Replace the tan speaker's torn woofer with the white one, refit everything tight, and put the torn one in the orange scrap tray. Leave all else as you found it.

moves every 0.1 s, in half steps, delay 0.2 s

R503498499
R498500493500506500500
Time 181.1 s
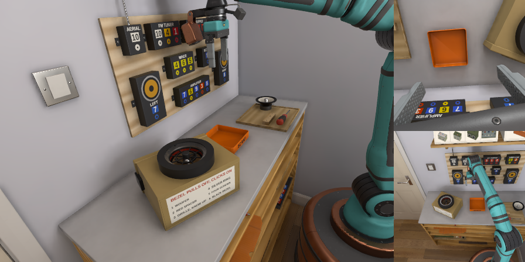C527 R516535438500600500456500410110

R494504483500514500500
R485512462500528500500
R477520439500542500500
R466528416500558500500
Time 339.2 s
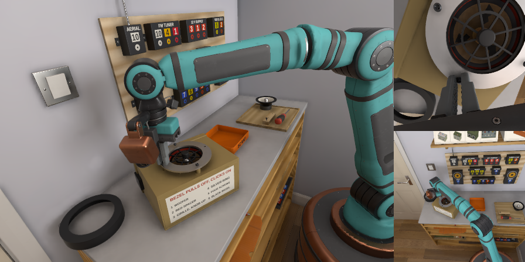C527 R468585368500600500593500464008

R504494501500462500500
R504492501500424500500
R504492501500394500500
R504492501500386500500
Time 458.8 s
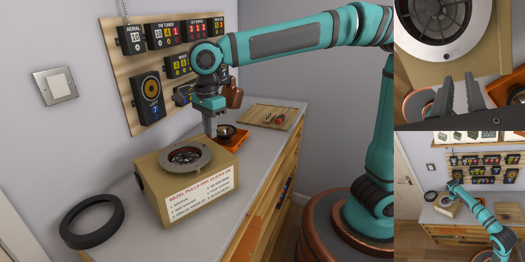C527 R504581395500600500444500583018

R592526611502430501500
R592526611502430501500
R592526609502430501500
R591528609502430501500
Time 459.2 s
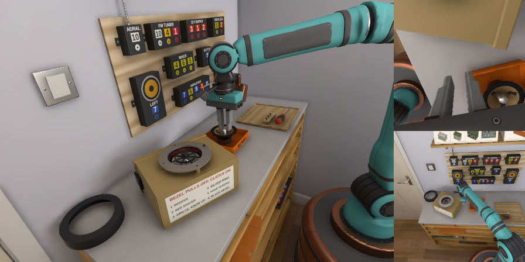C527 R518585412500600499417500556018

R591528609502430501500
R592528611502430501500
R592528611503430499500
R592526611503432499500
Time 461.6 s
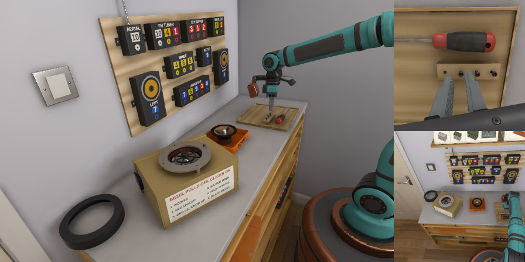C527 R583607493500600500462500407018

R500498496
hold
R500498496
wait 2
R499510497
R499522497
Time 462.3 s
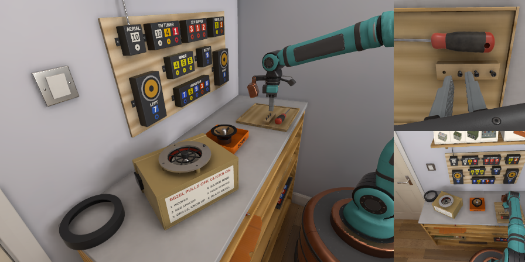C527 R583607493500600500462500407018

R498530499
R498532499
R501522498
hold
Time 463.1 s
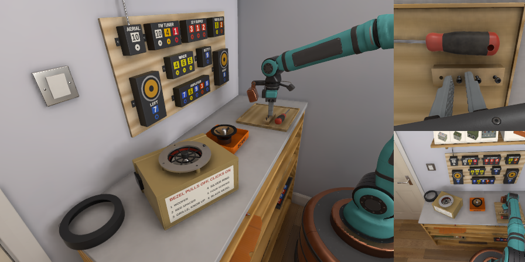C527 R582613493500600500462500407018

hold
R501498498500500500500
hold
hold
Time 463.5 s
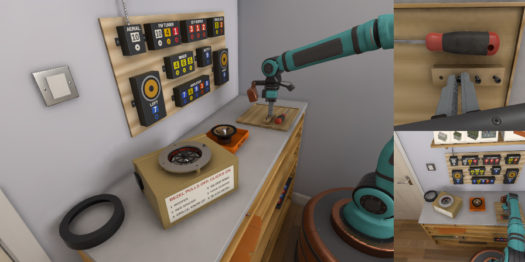C527 R582613493500600500462500407007

R501484498
R501468498
R501452498
R499444497500498500500
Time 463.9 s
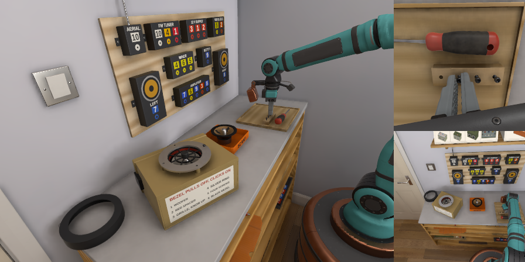C527 R582611493500600500462500407007

R489444485500490500500
R476450469500478500500
R453454445500458500500
R431460424500442500500
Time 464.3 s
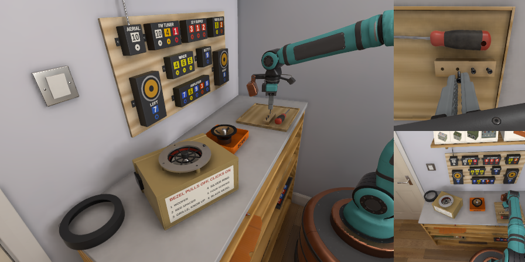C527 R580603491500600500466500406007

R414462406500428500500
R405462396499420502500
R403462391497416501500
R402462388497414501500
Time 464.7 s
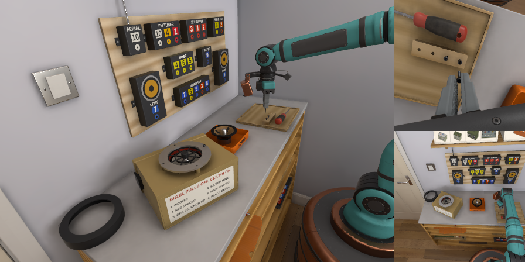C527 R568597478501600501501501400007

R400462388497414501500
R398462387497414501500
R398462387497414501500
R398464387497414501500
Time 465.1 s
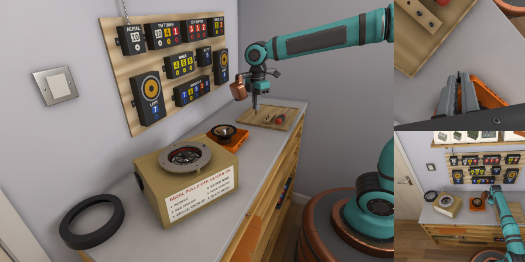C527 R555592463500600501541500409007

R398464387499412502500
R400464388500412500500
R400462388500412500500
R400462388498414499500
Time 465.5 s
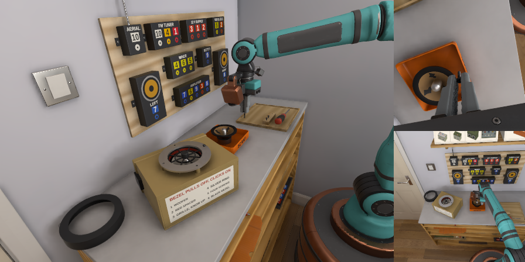C527 R538586445500600501578500438007

R398464387497414501500
R400464388497414501500
R398464389497414501500
R400464388498414499500
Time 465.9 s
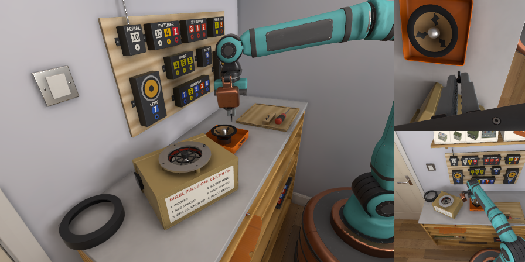C527 R522581428500600501598500481007

R398468387500412500500
R398472387500412500500
R398476387499412502500
R400478388497412501500
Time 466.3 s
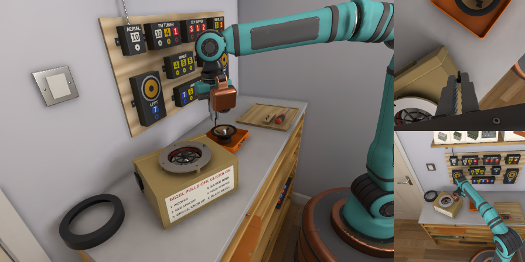C527 R506575410500600501596499528007

R399480390497412501500
R399482390498412499500
R399482390500414500500
R401484390500416500500
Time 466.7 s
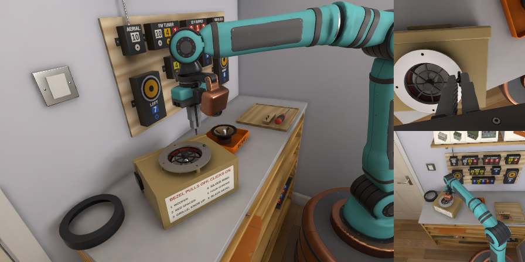C527 R490572392500600500572500570007

R411488398499422502500
R422494414499432502500
R445508438499450502500
R465518458499468502500
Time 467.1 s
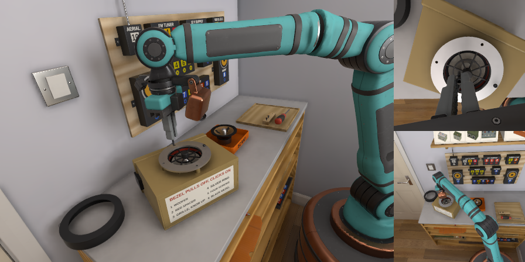C527 R474570375501600500533499594007

R484518481
R495508491498492499500
hold
hold
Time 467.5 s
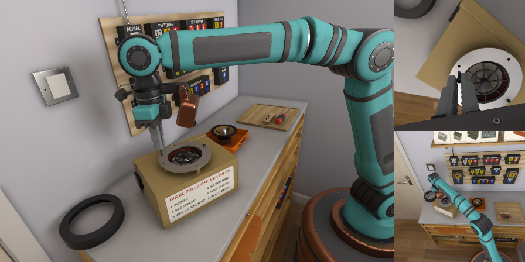C527 R468573368500600500516500599007

R502498501500500500500
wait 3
R504496501
R505496504
hold
hold
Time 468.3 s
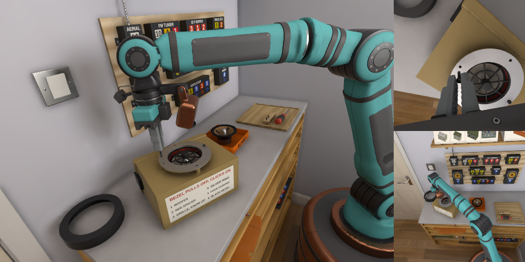C527 R468573368500600500515500599007

hold
hold
R504508501
R504518501
R502524501
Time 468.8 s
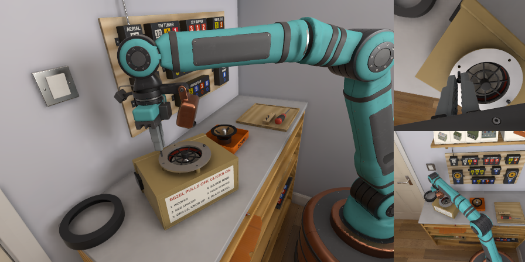C527 R468573369500600500515500599007

R502526501
R502522501
R502518501
R504510501
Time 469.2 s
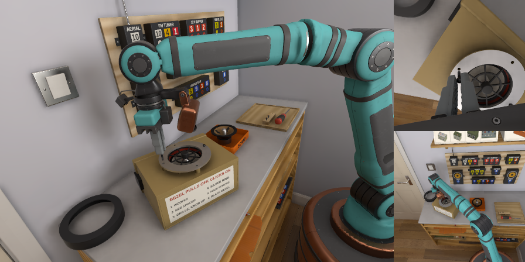C527 R468577369501600500515500599007

R504506501
hold
hold
hold
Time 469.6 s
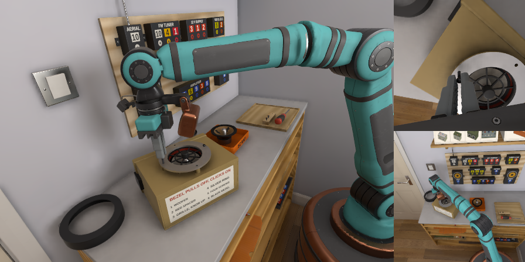C527 R468579369500600500515500599007

R502500501
R502504501
R504506501
R504502501
hold
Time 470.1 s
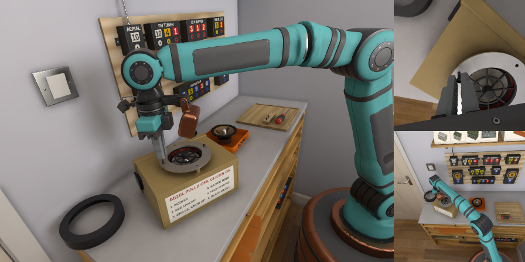C527 R468580369500600500515500599007

hold
R502504501
R502510501
R502514501
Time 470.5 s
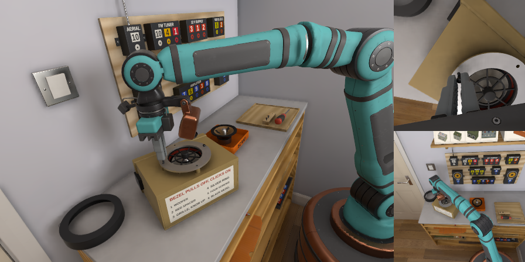C527 R468581369500600500515500599007

R503516499
R503516499
R503514499
R502508501
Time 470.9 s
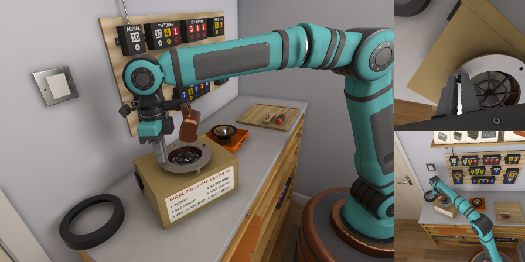C527 R468583369500600500515500599007

hold
hold
R502500501499546502500
R502500501499592502500
R504500501499628502500
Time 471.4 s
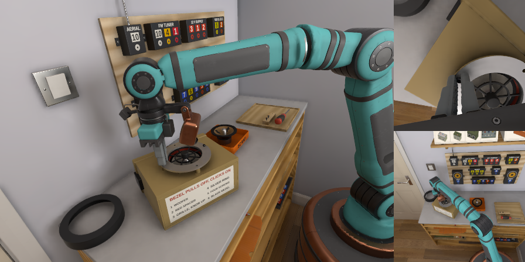C527 R468585368500600500515500599007

R504500501500644500500
R504500501500648500500
R504500501500652500500
R504500501500652500500
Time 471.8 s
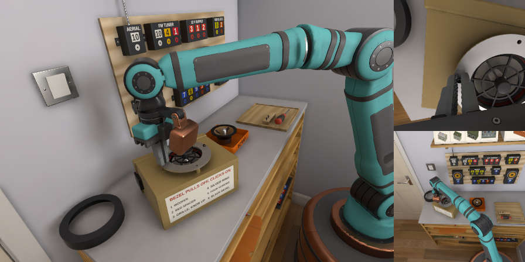C527 R468585369500600500566500575008

R504500501500652500500
R504500501500652500500
R504500501500652500500
R504500501500652500500
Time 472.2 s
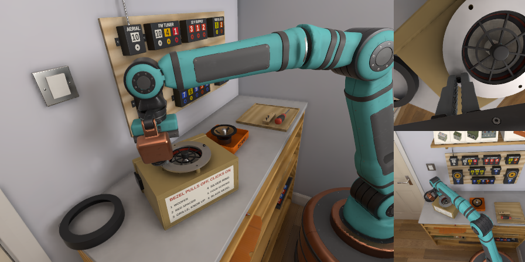C527 R468585369500600500600500503008

R504500501500652500500
R504500501500652500500
R504500501500652500500
R504500501500652500500
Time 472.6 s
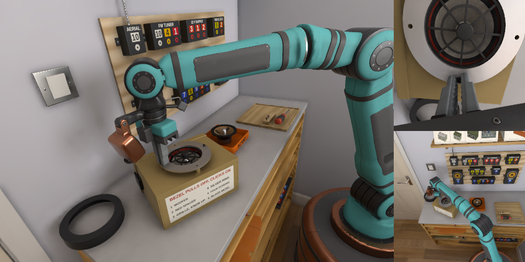C527 R468585369500600500570500428008

R504500501501652498500
R504500501501652498500
R504500501501652498500
R504500501500652500500
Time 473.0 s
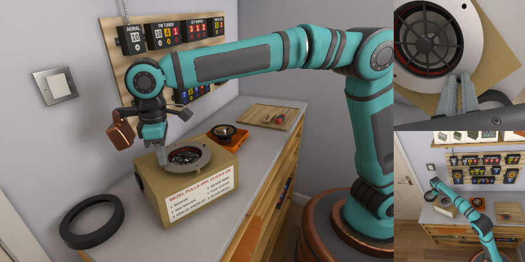C527 R468585368500600500484500401008

R504500501500652500500
R504500501500652500500
R502500501500652500500
R502500501500652500500
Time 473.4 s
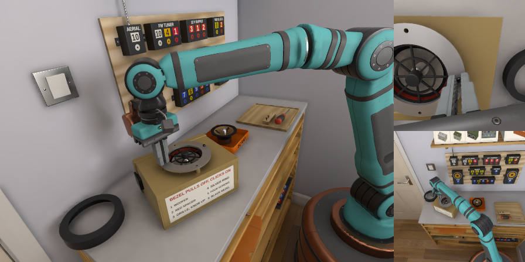C527 R468585368500600500422500437008

R502500501500652500500
R502500501500652500500
R502500501500652500500
R502500501500650500500
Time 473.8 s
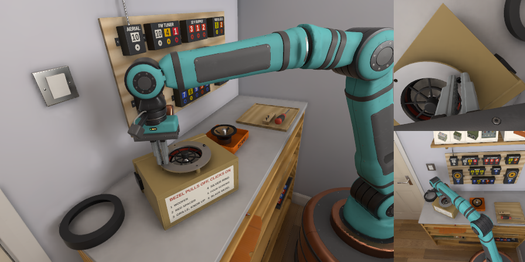C527 R468585368500600500403500525008

R502500501500618500500
R502500501500574500500
hold
hold
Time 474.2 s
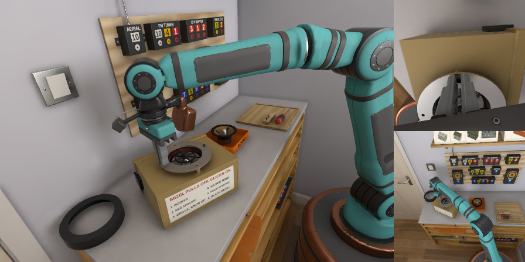C527 R468585368500600500441500581008

hold
hold
R502500501500502500511
hold
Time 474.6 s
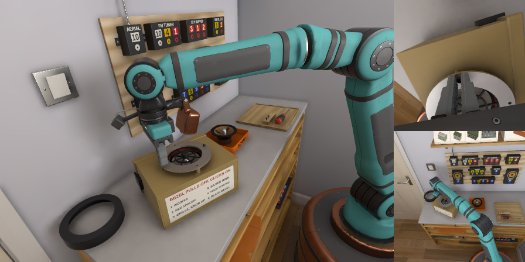C527 R468585368500600500453500588008

hold
hold
hold
hold
R504482501
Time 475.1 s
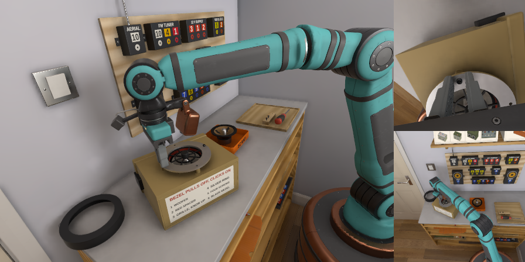C527 R468586368500600500454500589019

R506468502500498500500
R513458511500494500500
R524460522500486500500
R544470545500474500500
R564482566498462499500
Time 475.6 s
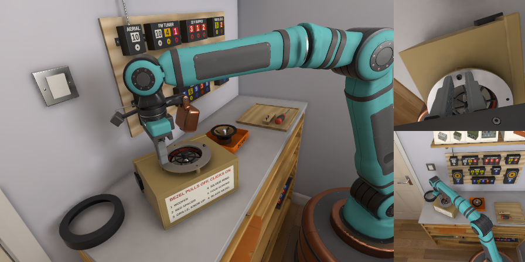C527 R468582369500600500453500588019

R582492586500452500500
R595498597500446500500
R601502604500444500500
R603504605500442500500
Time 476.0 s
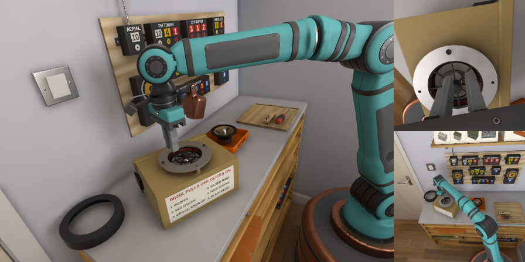C527 R476579378500600500438500579019

R602504607500440500500
R602504607500440500500
R602506607500440500500
R603508605502440501500
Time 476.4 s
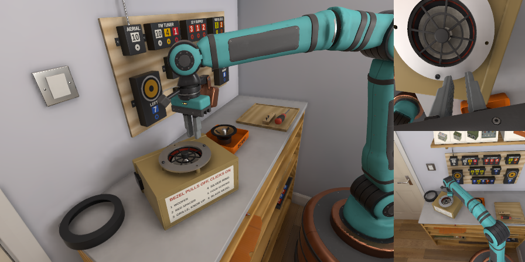C527 R492580394500600500417500555019

R603514605502440501500
R601518604502440501500
R601524604502442501500
R599528603502442501500
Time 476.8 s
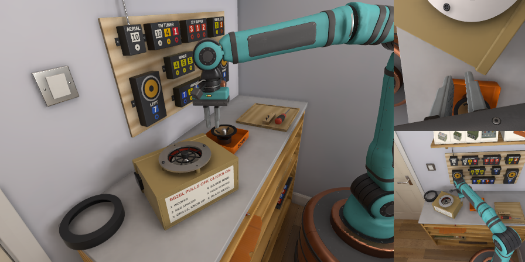C527 R510582413500600499402500521019

R599530603503442499500
R599532603501442498500
R599532603501442498500
R600534601500442500500
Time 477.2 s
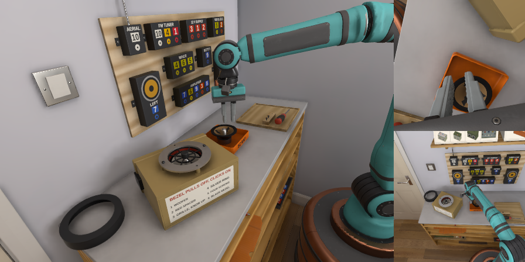C527 R523586428500600500400500493019

R600534601502442501500
R600534601502442501500
R599534603502440501500
R597534603502440501500
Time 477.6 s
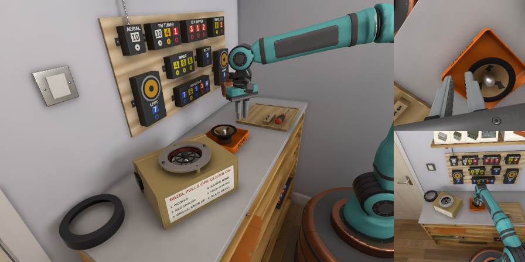C527 R540592446500600499409500458019

R597534603502442501500
R598534601503442499500
R600534601503442499500
R598534601503442499500
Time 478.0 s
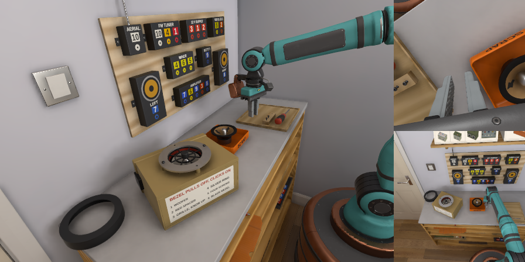C527 R556598463499600499427499431019

R593530597501444498500
R585528589501448498500
R570522573500458500500
R552516555502470501500
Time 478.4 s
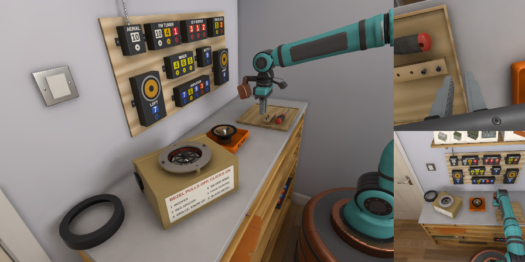C527 R569603477500600500449499414019

R533510532502482501500
hold
hold
hold
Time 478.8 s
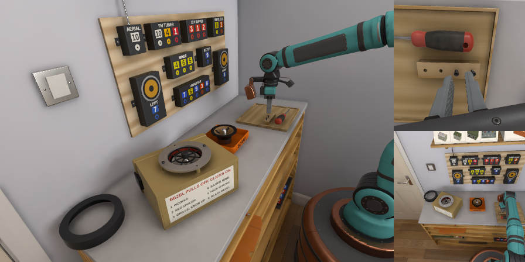C527 R578607487500600500467499405019

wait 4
R499498497
hold
hold
hold
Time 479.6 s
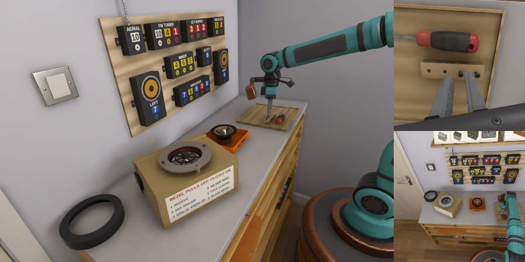C527 R579607487500600500468500405019

R499510497
R496522499
R496530499
R498532499
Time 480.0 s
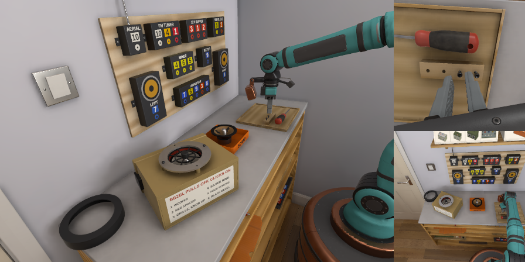C527 R578608487500600500468500405019

hold
R501512498
hold
hold
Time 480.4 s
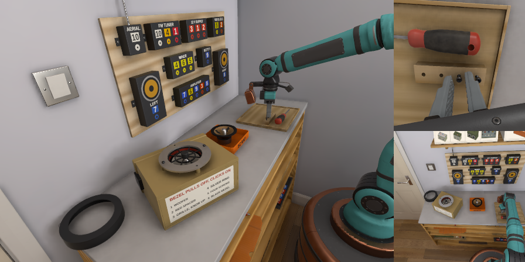C527 R578612487500600500468500405019

R501498498500500500482
hold
hold
hold
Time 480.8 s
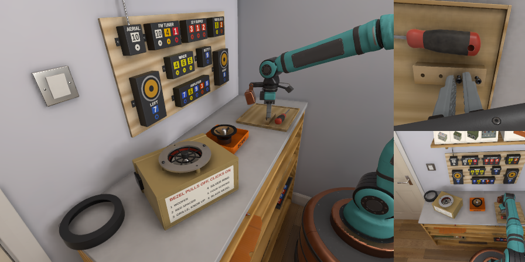C527 R578613487500600500468500405008

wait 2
R503484499
R502468501
R501452498
R499446497500498500500
R488446487500488500500
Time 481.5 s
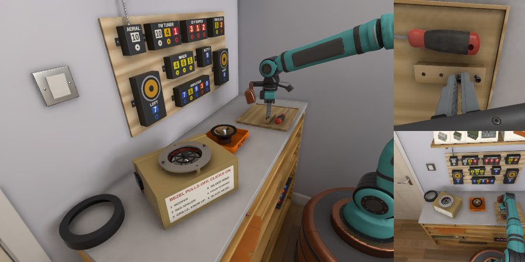C527 R578611487500600500468500405008

R473448475500476500500
R450454452500454500500
R428456433500436500500
R411460416500422500500
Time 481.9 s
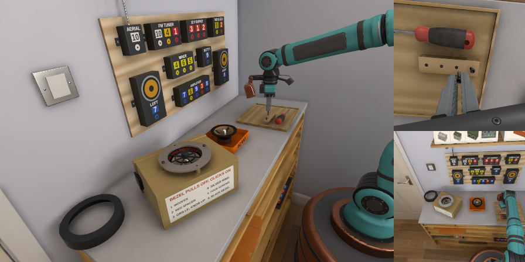C527 R575602485500600500476500403008

R399460407500412500500
R395460401500408500500
R394460398497404501500
R392460397497404501500
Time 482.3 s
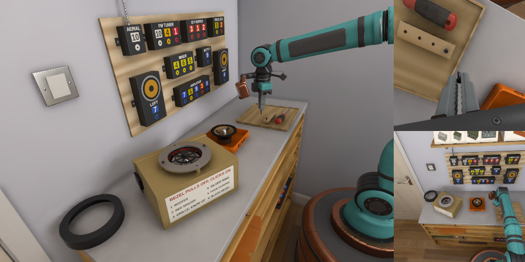C527 R564597474500600501511501401008

R391460399497404501500
R392460397498404499500
R391460399498404499500
R391460399497404501500
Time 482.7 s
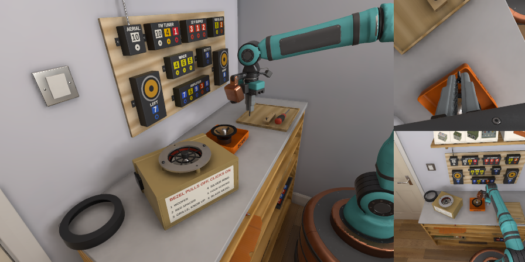C527 R544590457500600501565500424008

R391460399497404501500
R391460399499404502500
R392460397499404502500
R392460397499404502500
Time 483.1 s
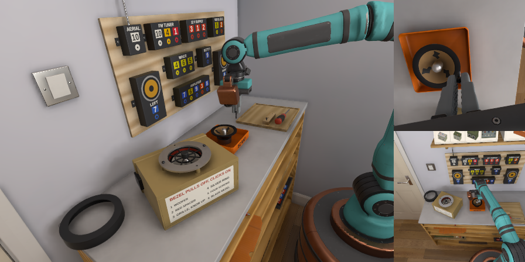C527 R529584443501600500592500461008

R391462399498404499500
R391464399498404499500
R391466399498404499500
R391468399499402502500
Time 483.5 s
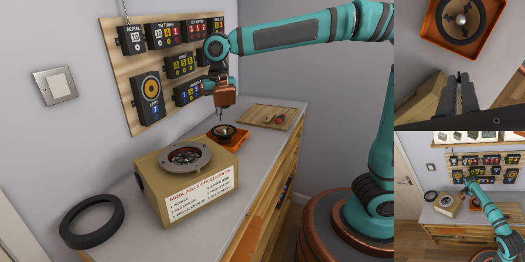C527 R512578427500600501599500513008

R391470399499402502500
R393472400499404502500
R397476402500406500500
R406482411500414500500
